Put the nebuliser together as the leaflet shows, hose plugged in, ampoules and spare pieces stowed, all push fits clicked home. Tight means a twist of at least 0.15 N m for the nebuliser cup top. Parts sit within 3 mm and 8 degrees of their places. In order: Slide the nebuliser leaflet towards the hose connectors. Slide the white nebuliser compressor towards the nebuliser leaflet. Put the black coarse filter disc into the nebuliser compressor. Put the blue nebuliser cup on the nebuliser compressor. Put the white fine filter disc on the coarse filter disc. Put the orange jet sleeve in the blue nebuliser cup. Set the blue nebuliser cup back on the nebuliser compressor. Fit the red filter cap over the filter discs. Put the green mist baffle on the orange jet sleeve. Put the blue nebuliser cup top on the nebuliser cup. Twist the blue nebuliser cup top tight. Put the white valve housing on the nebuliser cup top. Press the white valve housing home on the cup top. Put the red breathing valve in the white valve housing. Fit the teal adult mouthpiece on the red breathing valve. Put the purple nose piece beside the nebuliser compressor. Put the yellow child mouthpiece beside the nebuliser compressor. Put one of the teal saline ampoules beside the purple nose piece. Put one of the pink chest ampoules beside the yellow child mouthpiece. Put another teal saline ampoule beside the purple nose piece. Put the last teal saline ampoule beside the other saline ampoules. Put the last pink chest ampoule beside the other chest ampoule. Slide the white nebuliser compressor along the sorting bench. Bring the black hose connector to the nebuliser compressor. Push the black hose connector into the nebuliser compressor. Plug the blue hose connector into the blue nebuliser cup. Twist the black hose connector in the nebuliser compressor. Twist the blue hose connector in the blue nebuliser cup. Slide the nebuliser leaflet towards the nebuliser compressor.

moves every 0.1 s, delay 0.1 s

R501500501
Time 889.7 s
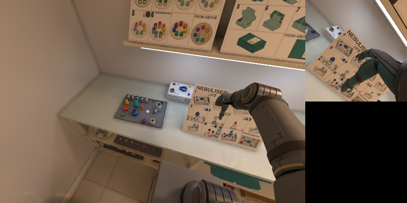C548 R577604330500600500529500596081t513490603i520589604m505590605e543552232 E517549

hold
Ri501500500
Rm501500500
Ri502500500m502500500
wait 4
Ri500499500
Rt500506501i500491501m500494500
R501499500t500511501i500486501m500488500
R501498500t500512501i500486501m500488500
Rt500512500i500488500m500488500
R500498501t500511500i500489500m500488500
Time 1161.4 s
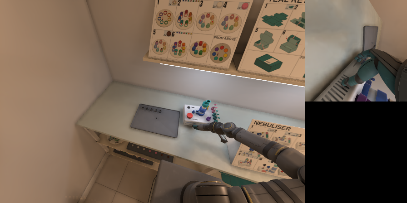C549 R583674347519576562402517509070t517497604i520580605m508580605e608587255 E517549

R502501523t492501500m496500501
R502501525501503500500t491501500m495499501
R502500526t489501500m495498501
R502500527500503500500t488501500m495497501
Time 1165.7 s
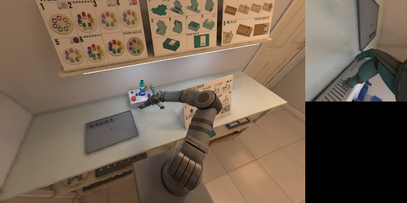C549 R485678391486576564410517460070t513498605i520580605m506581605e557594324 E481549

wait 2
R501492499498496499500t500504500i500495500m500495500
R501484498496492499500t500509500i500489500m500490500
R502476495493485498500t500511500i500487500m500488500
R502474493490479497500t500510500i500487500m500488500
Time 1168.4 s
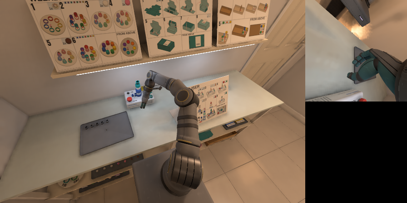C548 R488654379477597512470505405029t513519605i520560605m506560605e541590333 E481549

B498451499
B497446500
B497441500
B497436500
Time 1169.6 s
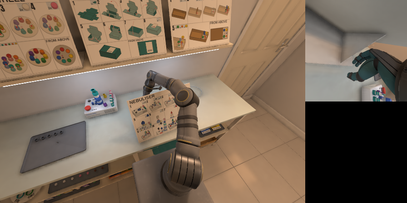C549 R489657381478597512468505405029t513519605i520560605m506560605e542593334 E481549

B497425500
B497427499
B497430499
B497433500
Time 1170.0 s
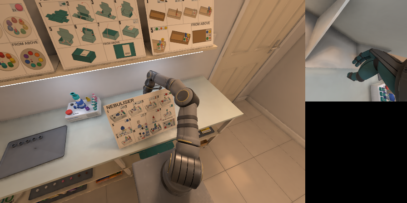C548 R483655379477597512469505405029t513519605i520560605m506560605e540591334 E481549

B497437500
B497442500
B498447499
B498452499
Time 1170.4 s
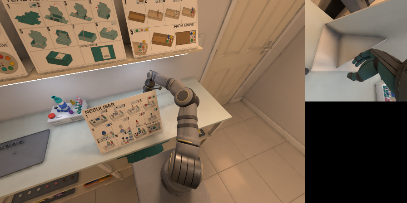C548 R487655380477597512470504405029t513518605i520560605m506560605e540591334 E481549

B499457500
B499464500
B499471500
B499477500
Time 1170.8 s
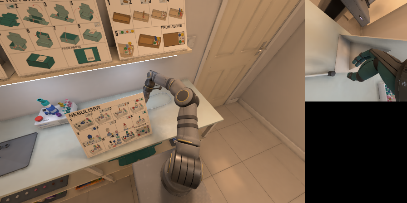C549 R486656377477597512470505405029t513518605i520560605m506560605e541592332 E481549

B499484500
B499491500
hold
hold
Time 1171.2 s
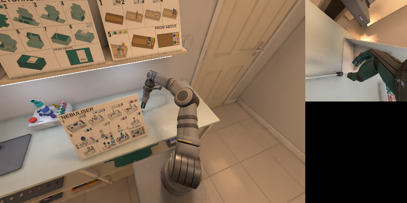C549 R486656380477597512468504405029t513518605i520560605m506560605e539592334 E481549

hold
hold
hold
B503500500
B511500500
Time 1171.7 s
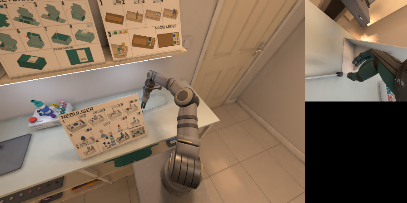C549 R486656380477597512468505405029t513518605i520560605m506560605e539592334 E481549

B517499500
B515499500
hold
hold
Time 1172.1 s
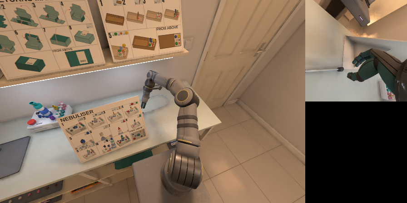C549 R484654377477597512470505405029t513518605i520560605m506560605e538590332 E481549

hold
hold
hold
hold
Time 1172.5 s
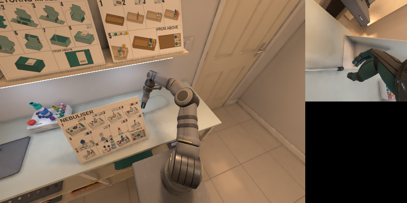C549 R484654377477597512470505405029t513518605i520560605m506560605e537590332 E481549

hold
R498502496499495499500
R495506492498490497500
R490511485497483494500
R487515480496478491500
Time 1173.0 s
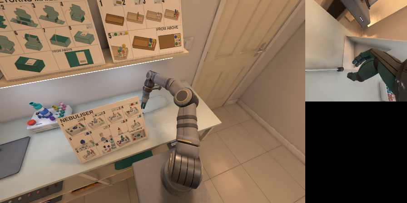C549 R483654376478597510474504404029t513518605i520560605m506560605e536590332 E481549

R487517482496475489500
R490517489496475487500
R495519500498479489500
R500523507499484491500
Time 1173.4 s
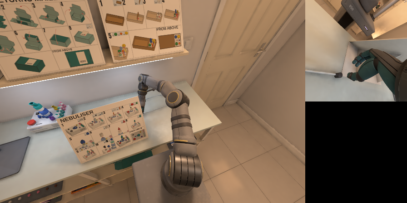C549 R480659371486599502499502400029t513518605i520560605m506560605e526594333 E481549

R502524508500490494500
R502523505
R501516502
hold
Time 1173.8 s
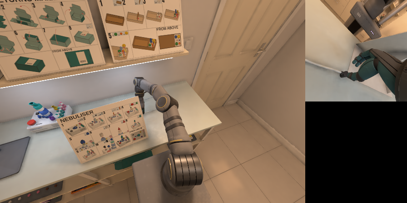C549 R480666372494600499513500401029t513518605i520560605m506560605e517602334 E481549

hold
hold
hold
hold
hold
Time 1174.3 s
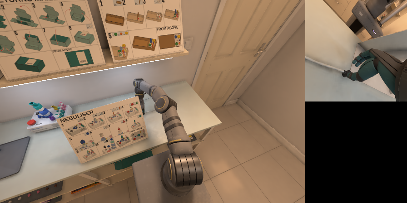C549 R480669373495600500513500401029t513518605i520560605m506560605e516604334 E481549

R499501501
R497503502
R496505503
R496506503499501500500
R497508503
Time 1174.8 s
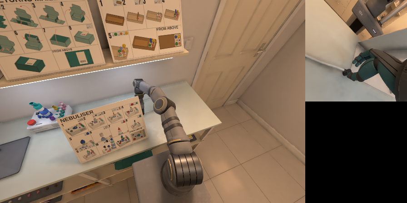C549 R479670373495600499513500401029t513518605i520560605m506560605e514605334 E481549

R498512502
R499513501
R500513500
R501511500
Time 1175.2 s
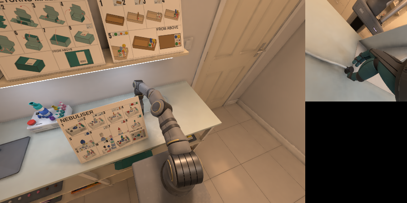C549 R478673374495600499513499401029t513518605i520560605m506560605e511610333 E481549

R501509500
hold
hold
hold
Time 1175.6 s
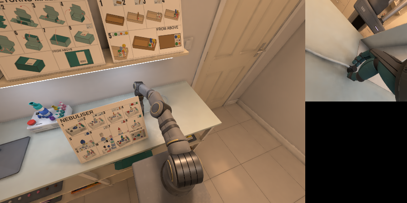C549 R478676374495600499513499401029t513518605i520560605m506560605e510612333 E481549

R500500500
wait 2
Rt500504500i500498500m500498500
Rt500506500i500496500m500495500
Rt500506500
Rt500505500i500496500m500495500
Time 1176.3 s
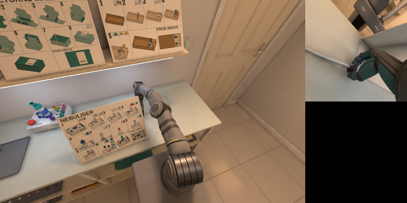C549 R478676374495600499513499401024t513521605i520558605m506558605e510612333 E481549

Rt500505500i500496500m500495500
Rt500505500i500496500m500495500
Rt500505500i500496500m500495500
Rt500500499i500495500m499500500
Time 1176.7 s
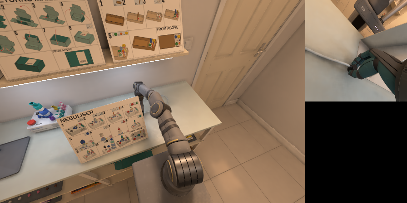C549 R478676374495600499513499401014t513526605i520553605m506553605e510612333 E481549

Rt500506498i500498499m500498499
Rt501515495i499495498m500494497
Rt502522492i499493497m500490496
Rt501517495i499493498m499492497
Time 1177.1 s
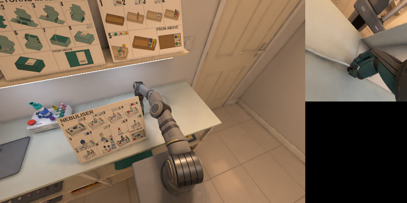C549 R478676374495600499513499401011t513528604i520552605m505552605e510612333 E481549

R500498500t501515495
R500489500m499492496
R499478500501501501500t501515494i498492497
R493466501503504502500
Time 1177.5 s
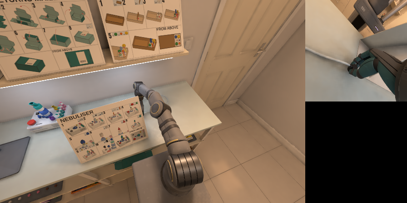C549 R478676374495600499513499401010t513529604i520552605m505551605e510612333 E481549

R484458502505507503500
R472458503508512505500t501517493i499492497
R463463503510516506500m500492496
R460472503511518506500t501518493i499491497m500491496
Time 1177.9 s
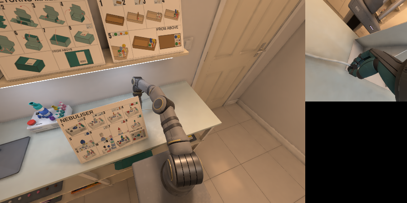C549 R474664374493600504506504400010t513529604i520552605m505551605e513603333 E481549

R462479503511517505500t502520492i498489497m500490496
R468485503509514504500t502521491i498489496
R475488502507510503500
R485492501504506503500m500489495
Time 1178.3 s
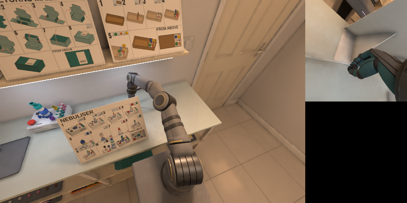C549 R463657376489598516490515402009t513530604i520552605m505551605e514595332 E481549

R493495501
R498498501
hold
hold
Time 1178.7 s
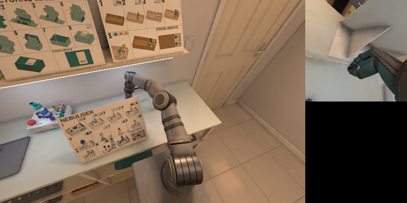C549 R458655376488597521482519403009t513529604i520552605m506551605e514593332 E481549

hold
hold
B500503500
B500508500
B500515500
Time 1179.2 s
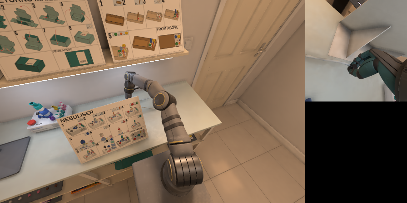C549 R457655376487597521482519403009t513529604i520552605m506551605e513594332 E481549

B500521500
B500528500
B500534500
B500539500
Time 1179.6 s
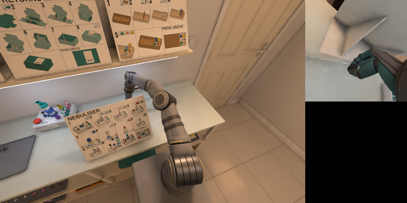C549 R457657379488597521481519404009t513529604i520552605m506551605e512596334 E481549

B500544500
B500550500
B500555500
B500559500
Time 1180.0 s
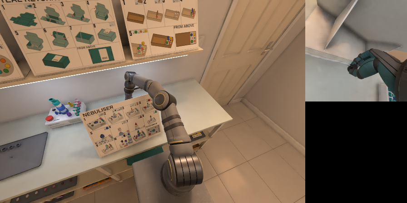C549 R463660378487597521482519403009t513529604i520552605m506551605e518599333 E481549

B500563501
B500566501
B500570500
B500573500
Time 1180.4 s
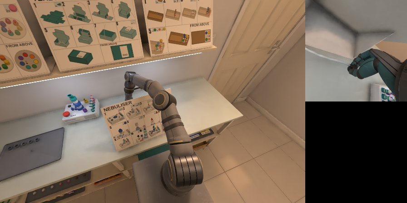C549 R458658375488597521482519403009t513529604i520552605m506551605e513596330 E481549

B500575500
B500576500
B500577500
B500578500
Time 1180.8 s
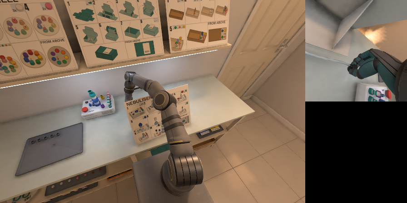C549 R452658377488597521482519403009t513529604i520552605m506551605e511596334 E481549

B500578500
B500578501
B499577501
B500575500
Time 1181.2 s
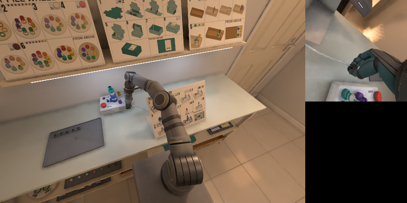C549 R454657378488597521482519404009t513529604i520552605m506551605e513596334 E481549

B500573500
B500570500
B500567500
B500564500
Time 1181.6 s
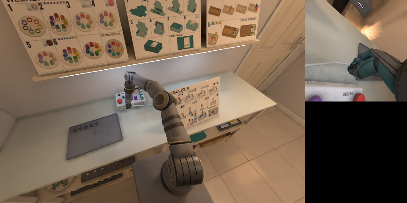C549 R452659376488597521481519404009t513529604i520552605m506551605e511597332 E481549

B500560500
B500556500
B500551500
B500546500
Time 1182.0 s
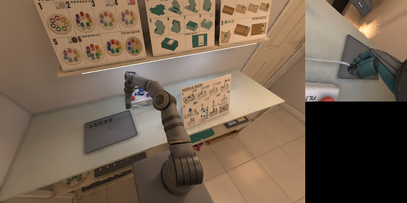C548 R459652378488597521482519404009t513529604i520552605m506551605e517591334 E481549

B500540501
B500535501
B500529500
B500523500
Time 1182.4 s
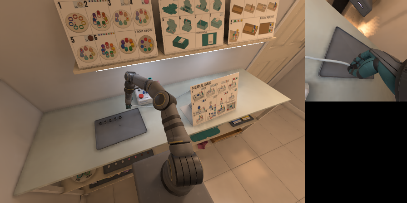C549 R459658378488597521482519403009t513529604i520552605m506551605e516596334 E481549

B500516500
B500510500
hold
Rt502520492i498488496
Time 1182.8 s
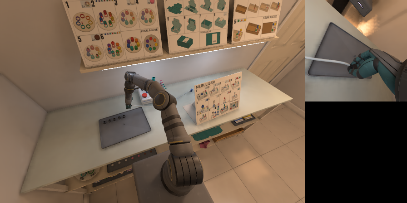C549 R457656380488597521481519404009t513529604i520552605m506551605e512595335 E481549

hold
hold
R499500499
R491500492499504500500
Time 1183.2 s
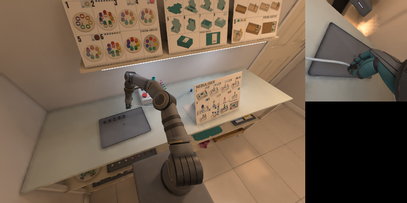C549 R457656380488597521481519404009t513529604i521551605m506551605e512595334 E481549

R481500484498508500500
R467500474497514499500
R455500466496519499500
R446500461496525499500
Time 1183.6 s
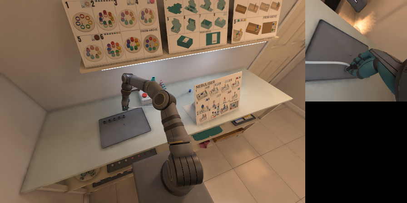C549 R451656375490597521472517405009t513529604i521551605m506551605e511593334 E481549

R441501459494530500500
R439501460494534501500
R439501463493537502500
R442500469493540502500
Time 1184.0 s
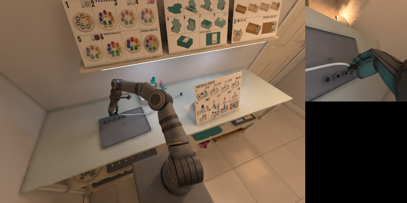C549 R435657364497598518448513416009t513529604i521551605m506551605e507590332 E481549

R447499476493541503500
R456498487494541503500
R465497497495541504500
R477495509496542504500
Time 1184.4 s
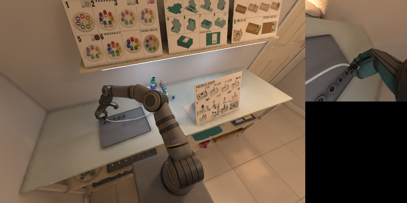C549 R416657355501599510414506449009t513529604i521551605m506551605e502587329 E481549

R487493521497542504500
R499492533498542504500
R508491544499541503500
R518490552499541503500
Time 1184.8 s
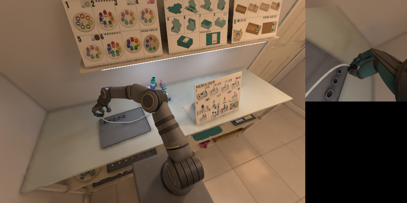C549 R412655361502600506400502491009t513529604i521551605m506551605e500582326 E481549

R525489559500541502500
R532488563500541501500
R537488564501540501500
R541488564501538501500
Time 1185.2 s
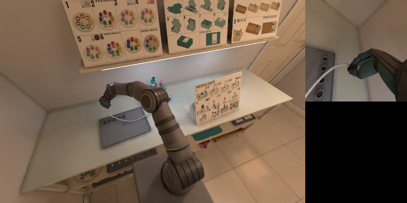C549 R419652379502600504406501535009t513529604i521551605m506551605e500578323 E481549

R544490562501537500500
R547491560501535500500
R549492558501534499500
R552493556501534499500
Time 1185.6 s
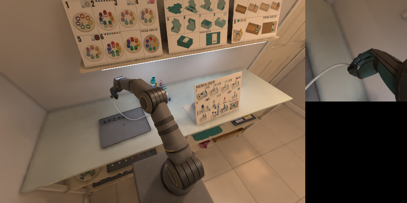C549 R431650396503600503424500565009t513529604i521551605m506551605e499578322 E481549

R555495554500533499500
R557497551500533500500
R559500549500532500500t503520492i497488495
R560502545501531500500
